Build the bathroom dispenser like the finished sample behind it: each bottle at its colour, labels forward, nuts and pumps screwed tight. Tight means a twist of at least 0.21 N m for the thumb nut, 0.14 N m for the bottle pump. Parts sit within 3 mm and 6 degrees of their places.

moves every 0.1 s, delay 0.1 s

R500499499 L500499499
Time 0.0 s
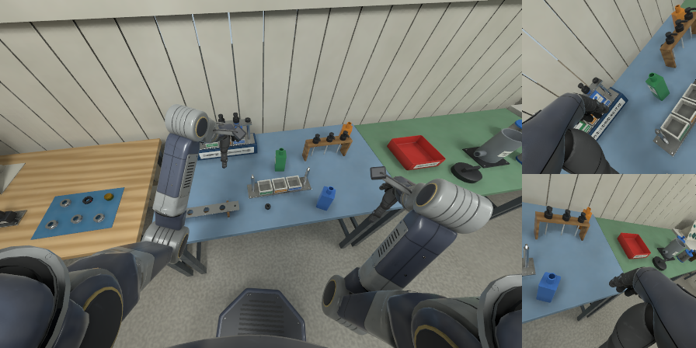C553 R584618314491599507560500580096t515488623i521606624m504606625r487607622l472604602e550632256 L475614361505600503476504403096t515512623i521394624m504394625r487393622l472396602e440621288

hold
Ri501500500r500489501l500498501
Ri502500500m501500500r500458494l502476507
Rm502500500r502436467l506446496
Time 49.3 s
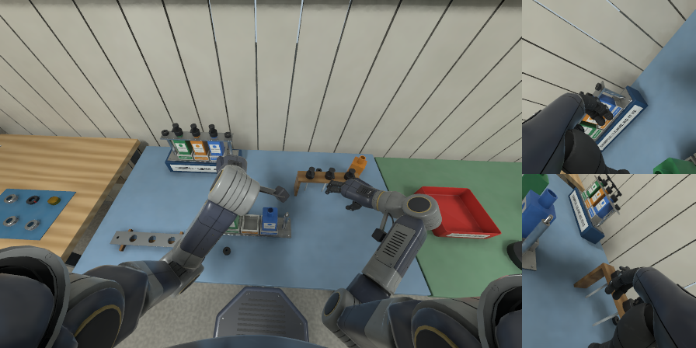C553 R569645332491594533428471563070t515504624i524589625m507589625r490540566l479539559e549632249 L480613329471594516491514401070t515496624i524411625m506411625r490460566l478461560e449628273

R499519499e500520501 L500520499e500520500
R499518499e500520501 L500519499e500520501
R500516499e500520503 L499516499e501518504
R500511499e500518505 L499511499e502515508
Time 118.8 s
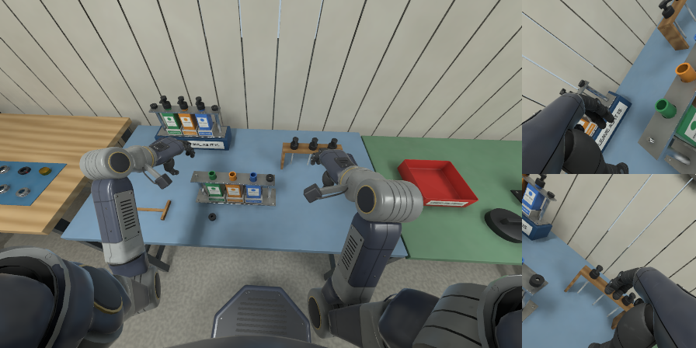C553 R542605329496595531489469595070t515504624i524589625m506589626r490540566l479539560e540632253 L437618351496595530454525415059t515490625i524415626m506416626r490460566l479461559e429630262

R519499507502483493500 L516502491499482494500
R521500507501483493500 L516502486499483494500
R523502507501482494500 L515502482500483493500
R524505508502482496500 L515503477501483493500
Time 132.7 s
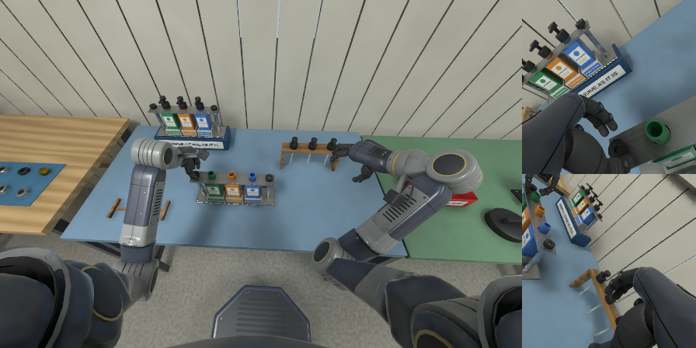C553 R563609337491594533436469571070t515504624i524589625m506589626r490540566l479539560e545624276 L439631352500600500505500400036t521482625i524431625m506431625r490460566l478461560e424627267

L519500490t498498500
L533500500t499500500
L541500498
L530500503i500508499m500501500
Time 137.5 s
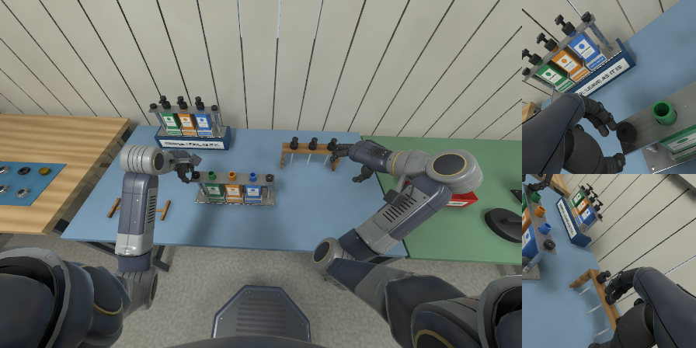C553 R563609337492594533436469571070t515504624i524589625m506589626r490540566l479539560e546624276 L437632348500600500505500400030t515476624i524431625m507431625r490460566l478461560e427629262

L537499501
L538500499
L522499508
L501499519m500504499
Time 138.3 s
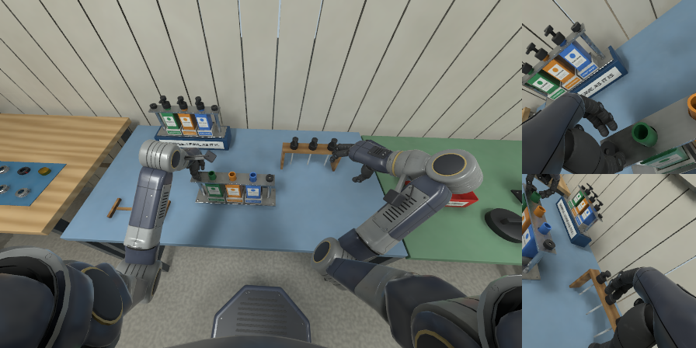C553 R563609337491594533436469571070t515504624i524589625m506590626r490540566l479539560e546624276 L444632351500600500505500400031t518477624i524431625m506431625r490460566l478461560e427628266

hold
hold
Lt500500501i500504500m500504500
Lt500499500m500505500
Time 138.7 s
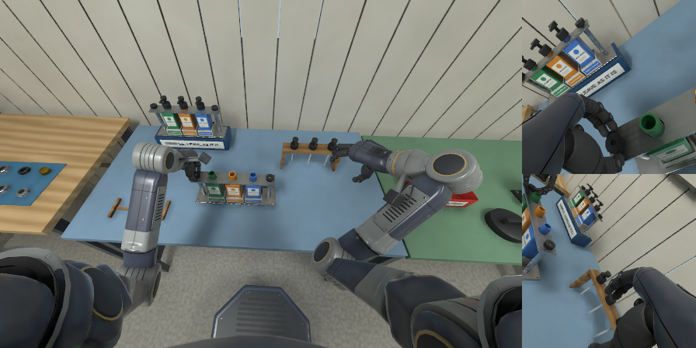C553 R563609337492594533436469571070t515504624i524589625m506590626r490540566l479539560e546624276 L443632351500600500505500400030t515476624i524431625m506432625r490460566l478461560e427628266

Li500504500
Lt500500499i500505500m500505500
Lm500505500
Li500505500m500505500
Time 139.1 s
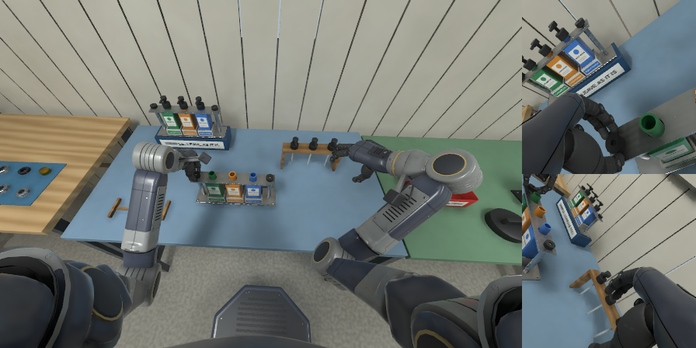C553 R563609337492594533436469571070t515504624i524589625m506590626r490540566l479539560e546624276 L443632351500600500505500400024t515476624i524437625m506438625r490460566l478461560e427628266

L500500499500502500500i500505500m500505500
L500500499500511500500i500505500e493498499
L501500499500521500500t501493499i499503499m500502499
L501501499500525500500t502481495i498508496m499506496r500500497l501500498
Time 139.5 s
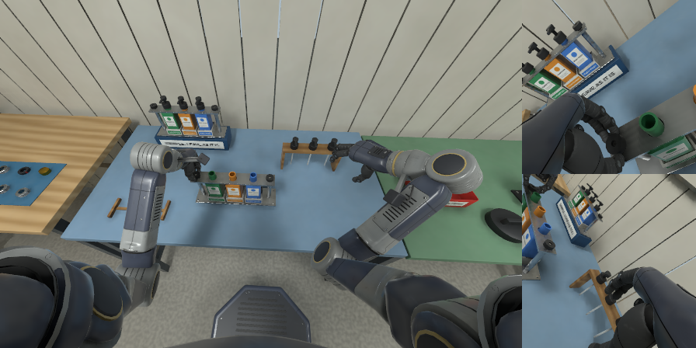C553 R563609337492594533436469571070t515504624i524589625m506590626r490540566l479539560e546624276 L443632351500600500498500400021t515477624i524440626m506442625r490460566l478461560e425628265

L502501499500526500500t503470491i497514494m499511494l501500497
L502500499500526500500t502468489i497516493m499511494
L503500499500526500500t500469489i498518493r500500497l501500497
L503500499500524500500t497469489i498520493m500509496
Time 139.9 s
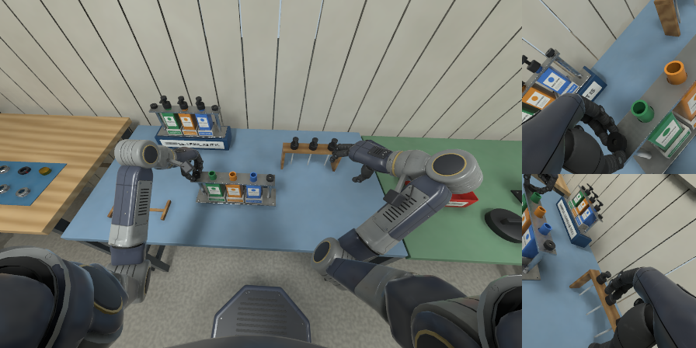C553 R563609337492594533436469571070t515504624i524589625m506589626r490540566l479539560e546624276 L443632351500600500456500410017t520474624i522438625m506446623r490460563l479461557e420625268

L503500499500522500500t495469488m500507496r500500497l500500498
L503500499500520500500t494469488m500507497r500500497l500500498
L504500498500517500500t500469488i497523492m499508497l500500498
L504500497500510500500i497524491r499499497l500499498
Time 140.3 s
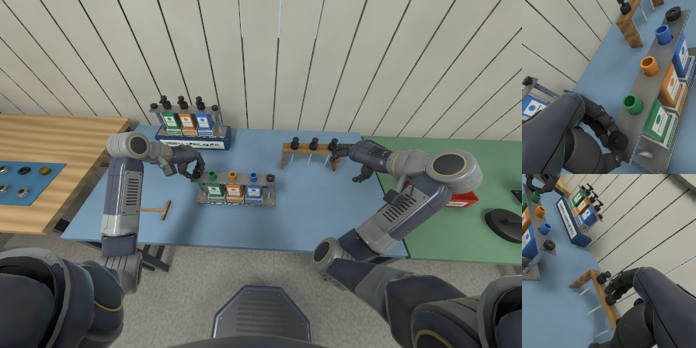C553 R563609337492594533436469571070t515504624i524589625m506590626r490540566l479539560e546624276 L443632352500600501431501428013t515472624i523438626m506450622r491460560l479461554e416622271

Lm500505498l500499498
Li494522491
hold
L501499499500500500500m500503499r500499499l500499499
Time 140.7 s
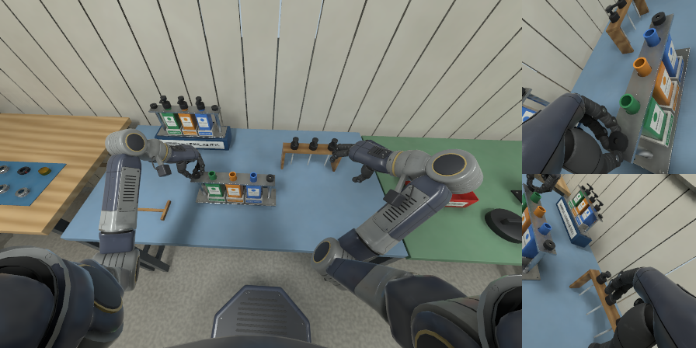C553 R563609337492594533436469571070t515504624i524589625m506590626r490540566l479539560e546624275 L443632352500600501427501431012t515472624i526439626m506451623r490459557l479460552e416622271

hold
hold
Li496524490m500503498r500499499l500499499
L501499499
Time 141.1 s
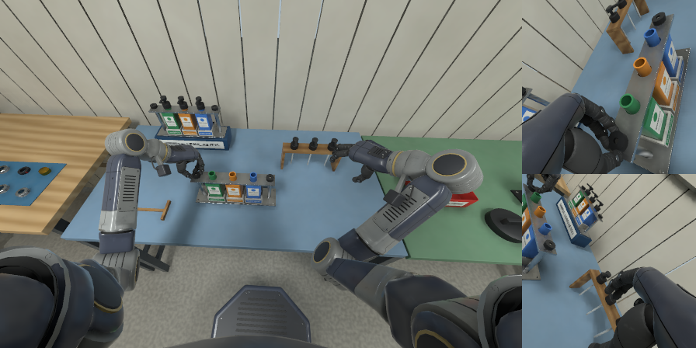C553 R563609337492594533436469571070t515504624i524589625m506589626r490540566l479539560e546624276 L443631352501600501427501431012t515472624i524438626m506451623r490458557l478459551e416622271

hold
L501499499
Lt499470488i503525490m500502499r500499500
Lt499471489
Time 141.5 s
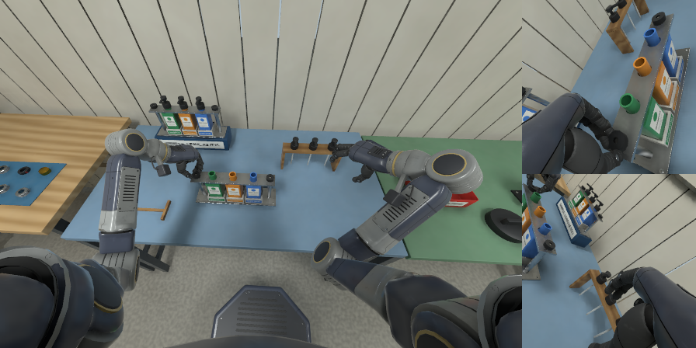C553 R563609337492594533436469571070t515504624i524589625m506589626r490540566l479539560e546624276 L443632352501600501427501431011t515471624i517438626m505451623r490458556l478458551e416622271

L502500498500498500500t499486496i501513496m500501500
L504501497499495500500t500501500i492501499m500499500r500501500
L504501497499493501500t501502500i492499499m500497500
L503501497499492501500t501502499i496498499m500496500
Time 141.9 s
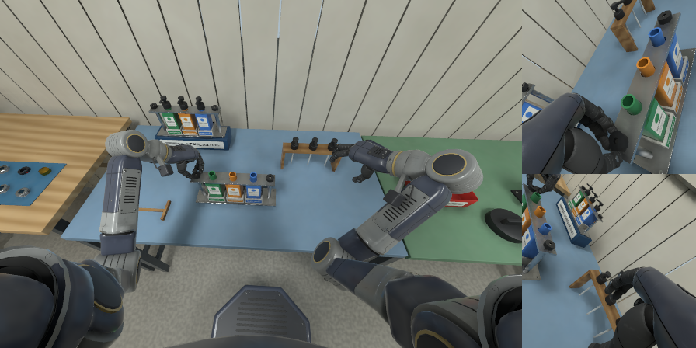C553 R563609337492594533436469571070t515504624i524589625m506590626r490540566l479539560e546624276 L443632352500600501433501426014t514474624i518437626m505451622r490458556l478458551e417622270

L502500497499494500500t501503500i499496500m500494501
L501498496t501506500i499492500m500483502r500501502l500501502
L500498497500487500500t501504501i502491500m501479503r500501503l500501503
L501499498500468500500t500500501i504497499m501478502r500501507l501502506
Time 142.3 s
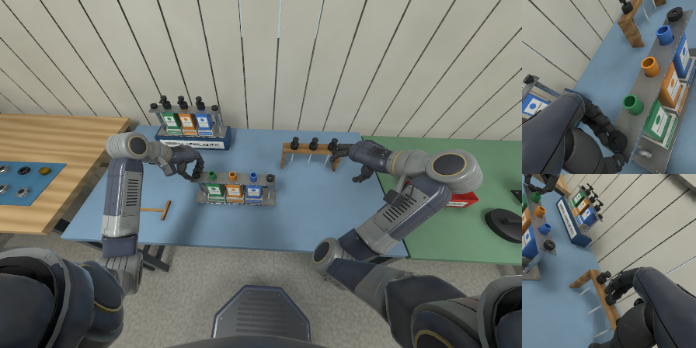C553 R563609337492594533436469571070t515504624i524589625m506590626r490540566l479539560e546624276 L443631351500600500443500418030t515478624i518429626m505437624r490459558l478459552e419624268

L501499499500456500500m501490501r500501506l501501504
L500499499500452500500t500497500i503502500m501499501
L500499499500464501500i503501500m500504501r500501503l500500502
L500501499500484501500i502501500r500500502
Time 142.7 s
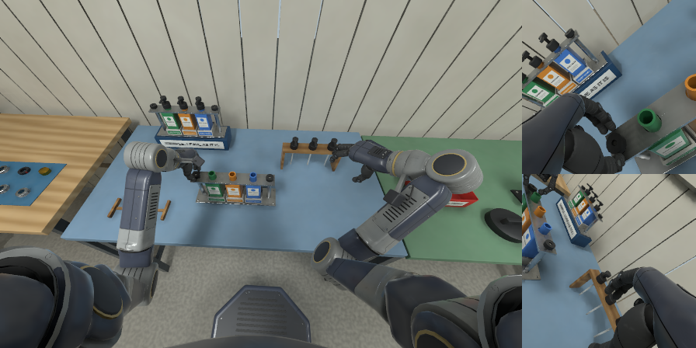C553 R563609337492594533436469571070t515504624i524589625m506590626r490540566l479539560e546624276 L443631351501600500498500400033t515476625i522430625m506428625r490460563l478460556e425628266

Lm500502500r500500502
L499501500l500500501
Ll500500501
hold
L500500499m500501500l501501501
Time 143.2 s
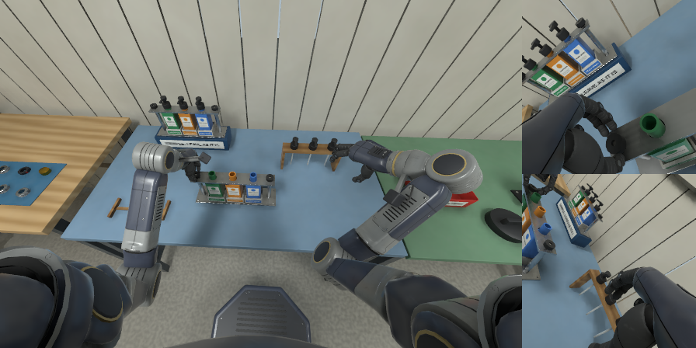C553 R563609337492594533436469571070t515504624i524589625m506590626r490540566l479539560e546624276 L442632351500600500505500400031t515477625i523430625m506431625r490460566l478460559e427628266

Lt500499500i500504500m500505500
hold
Li500504500m500505500
Li500505500m500505500
Lm500505500
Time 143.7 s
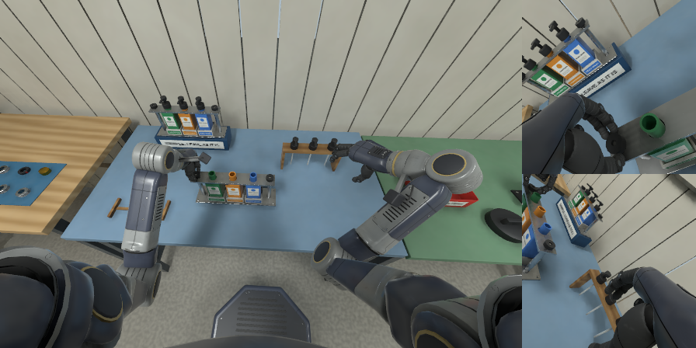C553 R563609337492594533436469571070t515504624i524589625m506590626r490540566l479539560e546624276 L443632351500600500505500400026t515477625i523435625m506436625r490460566l479461559e427628266

Li500505500m500505500
L500500500500507500500i500505500m500505500
L501500500500518500500i500505500
L501500499500524500500t500490498i500503499m500503498e488496500
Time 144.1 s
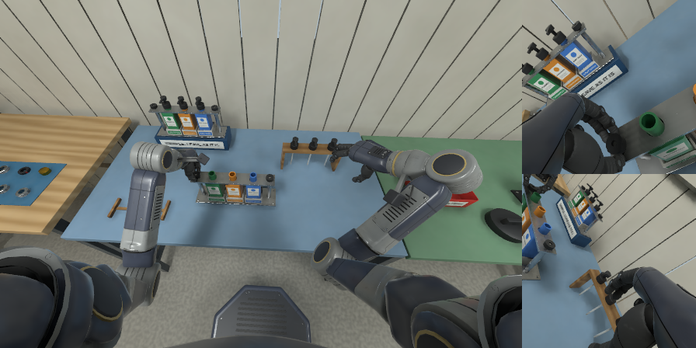C553 R563609337492594533436469571070t515504624i524589625m506590626r490540566l479539560e546624276 L443632351500600500492500400021t515477625i524440626m506443626r490460566l479461559e426628266

L501500499500526500500t501477494i499507497m499507496r500499498l500499498
L501501499500526500500t503467488i498514494m499511493r500500497l500500497
L502500499500526500500t501467487i497516493m499511494
L503500500500524499500t499467487i497519493r500500497l501500498
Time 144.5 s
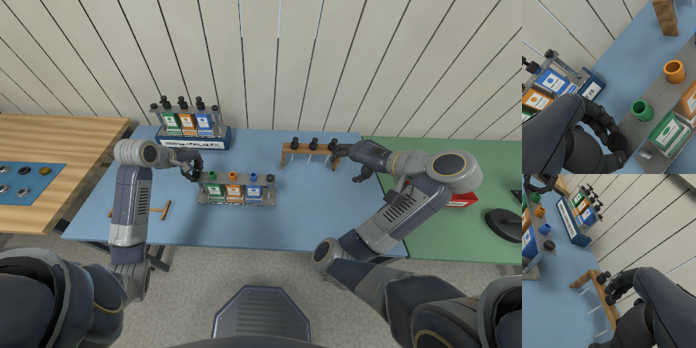C553 R563609337492594533436469571070t515504624i524589625m506590626r490540566l479539560e546624276 L443632352500600500455500411016t520473624i523438626m506447623r490460563l479461557e420625268

L504500500500523499500m500508497r500500497l501499498
L504500499500521500500t495467487i498520492l501499498
L504500499500518500500t494467487i498521492m500505498r500500497l500500498
L505500497500513500500t500471489i498522491m500502499l500500498
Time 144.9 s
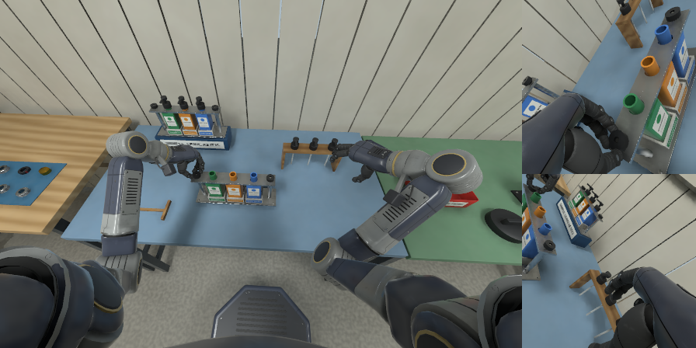C553 R563609337492594533436469571070t515504624i524589625m506590626r490540566l479539560e546624276 L443632352501600501431501428011t515470623i522437626m506452621r491460560l479460554e417622271

L505500497
Lm500499501r499499498l500499498
hold
L501499499500500500500
Lt502471488i495522491r500499499l500499499
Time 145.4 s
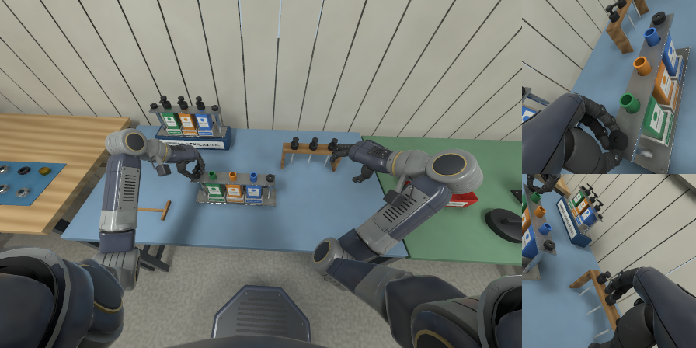C553 R563609337492594533436469571070t515504624i524589625m506590626r490540566l479539560e546624276 L443632352500600501427501431011t514470624i525438626m506452622r490459558l479459552e416622271

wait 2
Li495523490m500499500r500499499
L501499499500500500500
hold
Lt503472489i497525490m500499501r500499499
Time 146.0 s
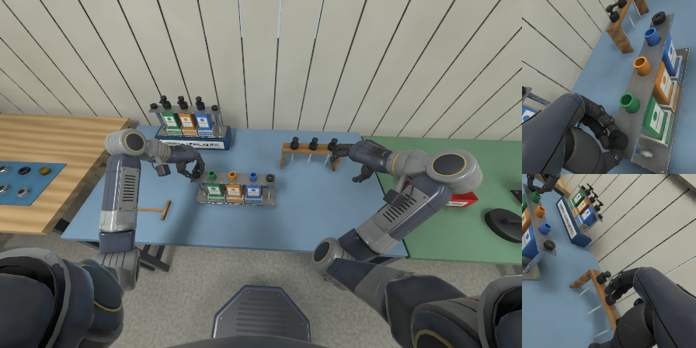C553 R563609337492594533436469571070t515504624i524589625m506590626r490540566l479539560e546624276 L443632352501600501428501431011t514470623i523436626m505451622r490458556l478458551e416622271

hold
L501499500500499500500t501481494i499517494
L503500499500496501500t500495499i502505499m500499500r500501500
L505500498499494501500t499501500i503498500
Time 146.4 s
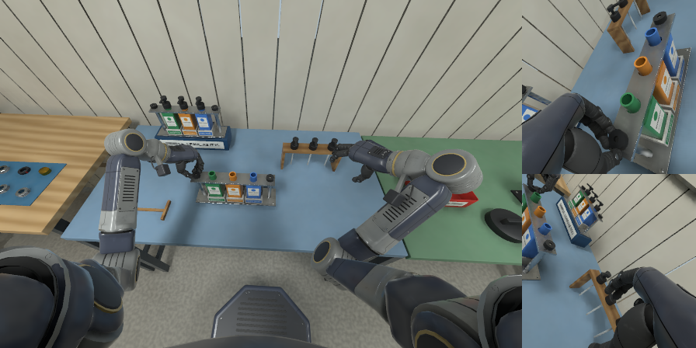C553 R563609337492594533436469571070t515504624i524589625m506589626r490540566l479539560e546624276 L443632352500600501430501429012t515471624i521436626m505451622r490457556l478458551e416622271

L505500498499492500500t499502500i501497500m500497500
L504500497500493500500t500502499i501496500m500496500
L502499496500496500500t501503499i500494500m500491501r500500501l500500501
L500497496499493500500t501505500i501493500m501481503r500502503l500502504
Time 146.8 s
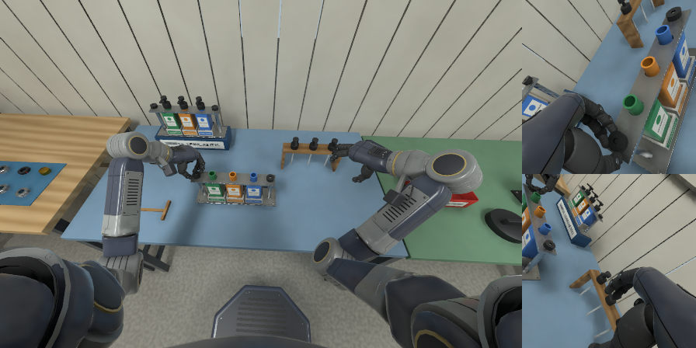C553 R563609337492594533436469571070t515504624i524589625m506589626r490540566l479539560e546624276 L443632351500600501436501423017t514474623i522434626m505449621r490458556l478458551e418623270

L501498497499476500500t501503501i501494500m501479504r500501506l500501503
L501499498500459500500t501500501i501500500m501481503r500501504l501502505
L501499499500453500500m500495501l500500503
L500499499500458501500m500502500r500499504l500500503
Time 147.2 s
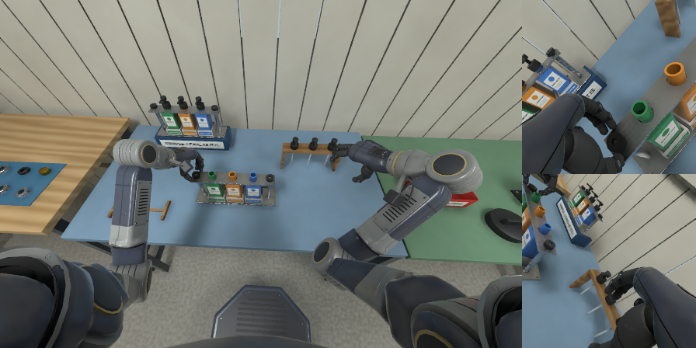C553 R563609337492594533436469571070t515504624i524589625m506589626r490540566l479539560e546624276 L443631351501600500475500403034t515477624i523428626m506426625r490460561l479460556e422626266

L500501500500476501500i501502500m500505500l500500502
L500502500
L500501499500499500500r500500502l500500501
L500500499t500499500l500500501
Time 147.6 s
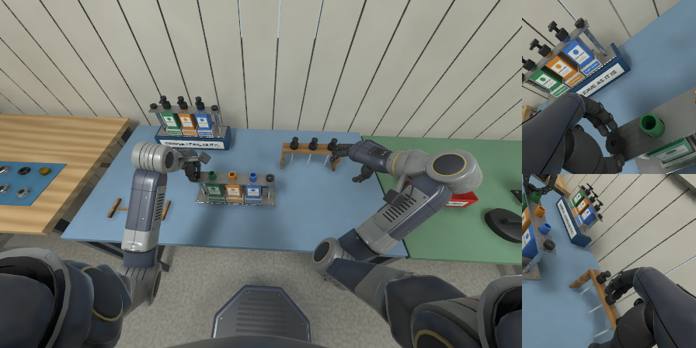C553 R563609337492594533436469571070t515504624i524589625m506589626r490540566l479539560e546624276 L443632351500600500504500400031t515477624i524431626m506430625r490459565l478460558e427628266

Lr500501501
hold
Lt501500500i500507500m500505500l501501501
Lt500501500
Li500507499m500505500
Li499502499m500505500
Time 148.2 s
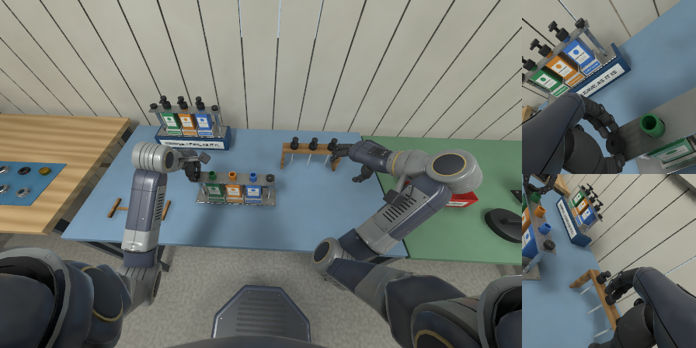C553 R563609337492594533436469571070t515504624i524589625m506590626r490540566l479539560e546624276 L443632351500600500505500400028t515477624i524434626m506435625r490460566l479461560e427628266

Lt500499500m500505500
Lm500505500
L500500498500503500500m500505500
L500500499500513500500t501491499i499506499m500502499l500500499
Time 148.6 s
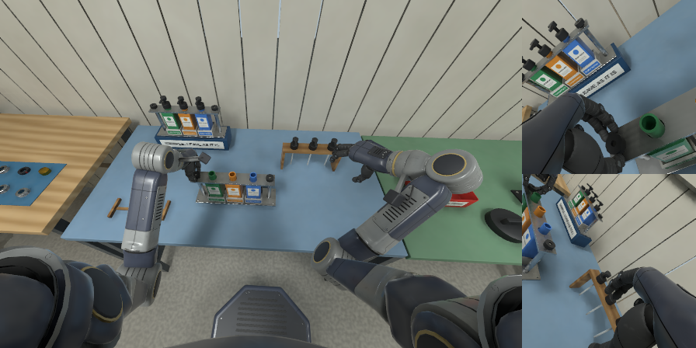C553 R563609337492594533436469571070t515504624i524589625m506589626r490540566l479539560e546624276 L443632351500600500503500400025t515477624i524433626m506441625r490460566l479461560e427628266

L501500499500522500500t502479494i499513496m500507496r500500497l500500498
L501500499501525500500t503468489i498519494m499511493l501500497e487495502
L501500500501526500500t502468488i498521493m499511494
L502500499500527500500i497524492m499509496r500500497l501499497
